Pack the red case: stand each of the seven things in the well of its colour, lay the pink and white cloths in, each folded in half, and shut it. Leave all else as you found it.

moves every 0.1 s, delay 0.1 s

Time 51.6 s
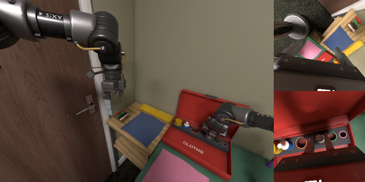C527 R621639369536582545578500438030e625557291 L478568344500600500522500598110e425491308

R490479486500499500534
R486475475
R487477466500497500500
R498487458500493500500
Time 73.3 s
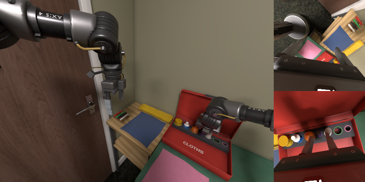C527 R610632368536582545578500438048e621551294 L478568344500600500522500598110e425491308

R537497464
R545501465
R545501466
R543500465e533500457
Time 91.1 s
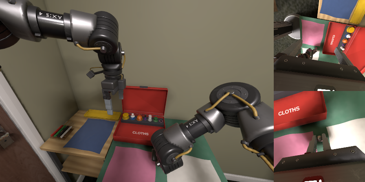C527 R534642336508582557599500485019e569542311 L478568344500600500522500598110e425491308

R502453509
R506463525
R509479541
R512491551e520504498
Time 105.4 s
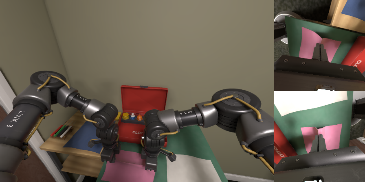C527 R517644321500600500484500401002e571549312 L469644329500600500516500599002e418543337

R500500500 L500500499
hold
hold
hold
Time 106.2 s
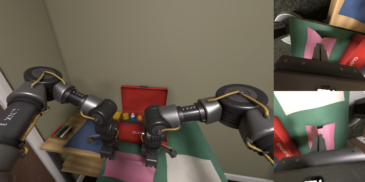C527 R517637321500600500484500401002e572545311 L470637329500600500516500599002e417539336

R506460521504499499500e502467491 L506460520504500500500
R508464531506499499500e498461488 L509463530506500500500
R511469540507500499500e497466488 L511468540507500499500
R512474546508500499500e497477491 L512474546508499499500
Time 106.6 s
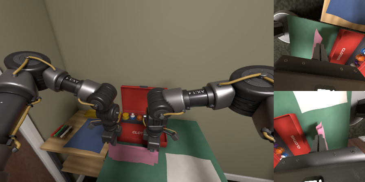C527 R520621331501600506485506401002e572531307 L472621339501600507516493598002e416526331

R513479550509500498500 L513479550509499499500
R513484552510499498500 L514483551510500499500
R512489553510499499500 L513489552510500498500
R512494554510500499500 L512494554511500498500
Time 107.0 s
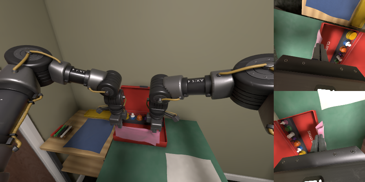C527 R525612352503598519486519403002e570525305 L478612359502598519515481597002e421522330

R511500554510500498500 L512500554511500498500e517507506
R511504554511500498500 L511504554510500499500e519509507
R510506552510500499500 L511506552509500499500e519513508
R509508547509500499500 L510507547509500499500e515514507
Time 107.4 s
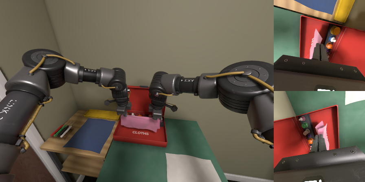C527 R530612375505595532486532406002e565529307 L482612382504595532515468594002e428524333

R508509540507500499500 L508508540507500499500e513514506
R505509533505500499500 L506509533505500499500e513514506
R503509527504500499500 L504509527504500499500e511513505
R503509522503500499500 L503509522504500499500e510510504
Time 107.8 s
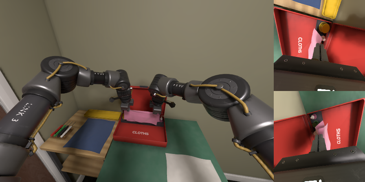C527 R533615391506592539486540409002e558538309 L486615398506592539514460591002e434530336

R502507513502500500500 L502506513e506507503
L501502504
R500500500
hold
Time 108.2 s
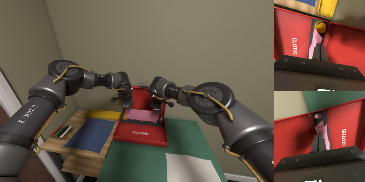C527 R533617396506591541487542410002e553543310 L486617403506591542514458590002e437533337

hold
hold
hold
hold
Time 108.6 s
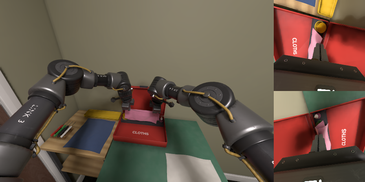C527 R533617396506591541487542410002e554543310 L486617403506591542514458589002e437533337

hold
hold
hold
hold
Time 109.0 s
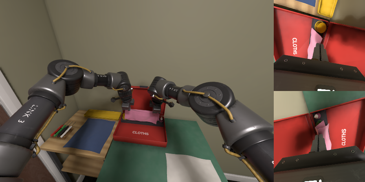C527 R533617396506591541487542410002e553543310 L486617403506591542514458589002e437533337

hold
hold
hold
hold
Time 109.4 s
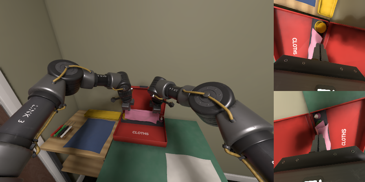C527 R533617396506591541487542410002e553543310 L486617403506591542514458589002e437533337

hold
hold
hold
hold
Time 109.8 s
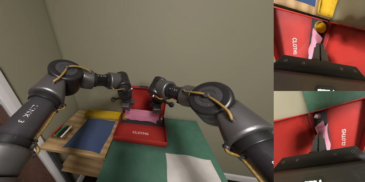C527 R533617396506591541487542410002e553543310 L486617403506591542514458589002e437533337

hold
hold
R500510499e502509502 L500511500
R500521498e503517504 L500522499499500500500
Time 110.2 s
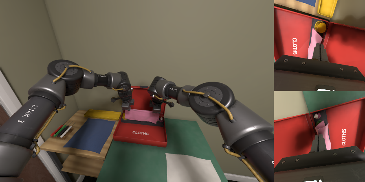C527 R533617396506591542487542410002e553543310 L486617403506591542514458589002e437533337

R500528495499500500500e505519504 L500528496
R499527492499501500500e508515503 L499527492498500500500
R498525485498500500500 L498525485e492518505
R496523478498500500500 L497523479498500500500e488517504
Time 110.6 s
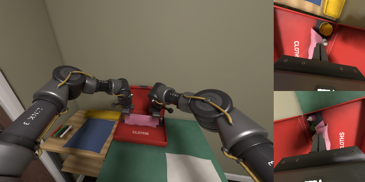C527 R533628393506591540486541410002e556550311 L486628400506592540514460590002e437539338

R496522475498500500500 L496522476498500500500e488515503
R496522475498500501500 L496522475498500501500
R498522476498500501500 L496523475498500501500
R497522476498500500500 L497522475498500500500
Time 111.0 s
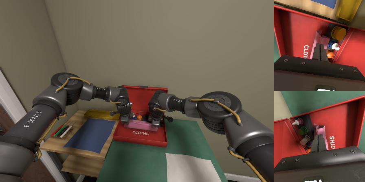C527 R531638383506592538486538409002e563552312 L485638390506593537514462591002e432545340

R496521475498500500500 L496522475498500500500
R496521476498500500500 L496520476498500500500
R496520477498500500500 L496519477498500501500
R497517481498500501500 L497517481
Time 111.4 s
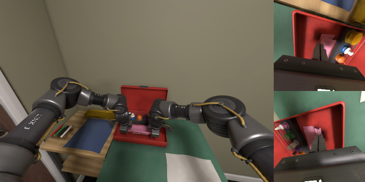C527 R530647373506593535486536408002e568556313 L483647380506594535514465592002e429550340

R499510488 L498510489499500500500
L500504496
L500500499
hold
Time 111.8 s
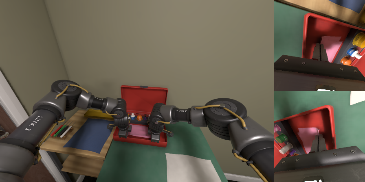C527 R529651369505594534486534407002e570558313 L482651376505594534514466593002e428553341

R500500500500500499518 L500499500500500500518
hold
hold
L500500500
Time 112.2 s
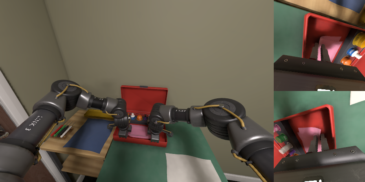C527 R529651369506594534486534407019e569558313 L482651376505594534514466593018e428553341

R500498499 L500499499
R499493494 L499493494e500491499
R498485489 L497485489
R499472488499500500500 L498473488499500500500
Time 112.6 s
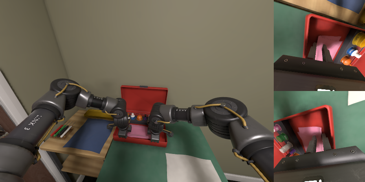C527 R529649367506594534486534407020e569557312 L482649374505594534514466593020e428552340

R500462490498500500524e505470496 L499463490498500501524
R505460487496500500500 L505459488496500501500
R513465480495500501500 L512464481495500501500
R524476470494500501500 L524476470494500501500
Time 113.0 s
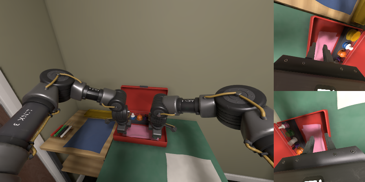C527 R530634362505595530486531406043e573546311 L483634369505595530514469594031e427541339

R533488461492500501500 L533488462493500501500e532485498
R539497457492500501500 L538496458492500502500e540491499
R540501458492501502500 L540499459492500502500
R541505461493501501500e546498484 L541505462493500501500
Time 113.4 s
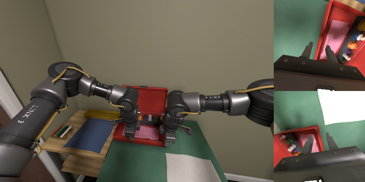C527 R544629346504598521485521403044e589540307 L496629354503598520515479597044e438535338

R542509464493501501500e543501483 L542509466494501501500
R543513466494501501500 L543512469494502501500
R544515468494501501500 L544514470495502500500
R545516468495502501500 L545515471495501500500
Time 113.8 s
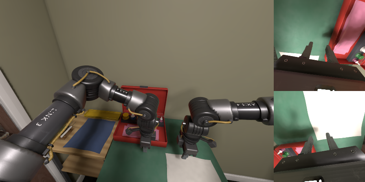C527 R562634331502599512484513402044e608540300 L515633339501599512517488598044e457538337

R544515469495502500500 L544515471495501501500
R543514469495501500500e537508473 L544515471496502501500e546514485
R542514469495501501500e535508471 L543515471496502500500e544514483
R538515472495502501500 L539515474496501500500e537515484
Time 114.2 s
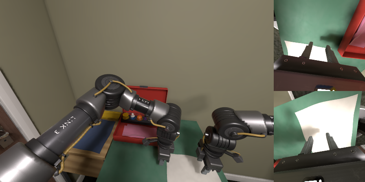C527 R580640318501600505481506402044e625545289 L533640327500600505519495598044e476544332

R532516476496502500500 L533515478496501500500e531514485
R521516484497501500500 L521517486
R512517492 L511518493
R505518497 L504518498
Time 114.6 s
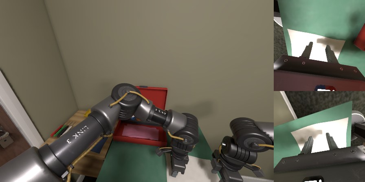C526 R592647309500600500479500402044e636549279 L545647319500600501520500598044e489551326

R501517499 L501517499499500500500
R500511500 L500510500
L500504500
hold
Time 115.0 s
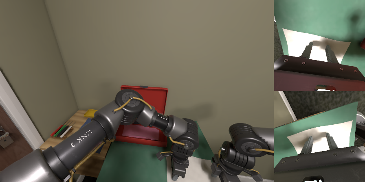C527 R593652309501600500479500402044e637554279 L546652318500600500520501598044e492556325

hold
hold
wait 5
L499500501
hold
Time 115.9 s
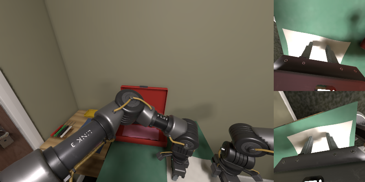C527 R593652309501600500479500402044e637554279 L546652319500600500520500598044e492556325

hold
hold
R500502500500499500500 L500502499
R501507502500498501500 L500506497501499500500
R501509502500498501500 L500508497501498500500
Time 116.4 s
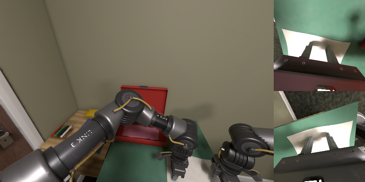C527 R593653309501600500480500402044e637554279 L546653319500600500520500598044e492556325

R501506501 L500506498
R501503500 L500504499
L500504500
hold
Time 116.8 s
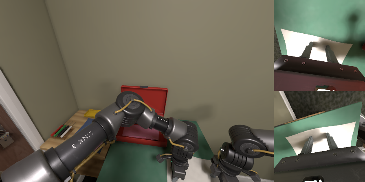C526 R594655309500600500482500402044e638556280 L546655318500600501518499598044e492558325

L500503500
R500502500500499500490 L500503500500500500490
R500502500500499500490 L500503500500500500490
R501503500500500500490 L500502500500500500490
L500502501500500500490
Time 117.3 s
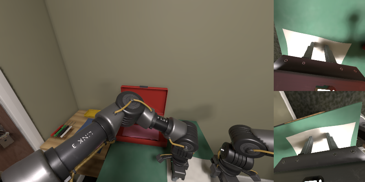C526 R593655309500600500482500402043e637556280 L546655318500600500518500598035e492558325

R501502501500500500490 L500503501500500500490
R501502501499500500490 L500503501500500500490
R501503501500500500490 L500503501500500500490
R500503501500500500490 L500502501500500500492
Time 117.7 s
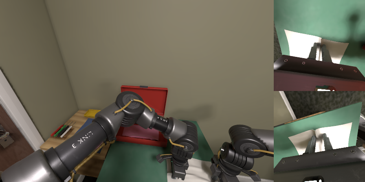C526 R593655309500600500482500402025e637556280 L546655318500600500518500598016e492558325

R500503500500500500492 L500503501500500500493
R501502501500500500492 L500503500500500500497
R501502501500500500497
R500500500 L500500501500500500504
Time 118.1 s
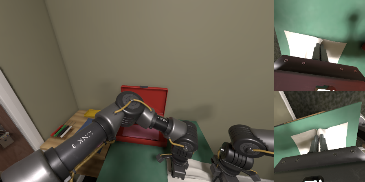C526 R593655309500600500482500402007e637556280 L546655318500600501518499598002e492558325

hold
R501501500 L500501500
hold
hold
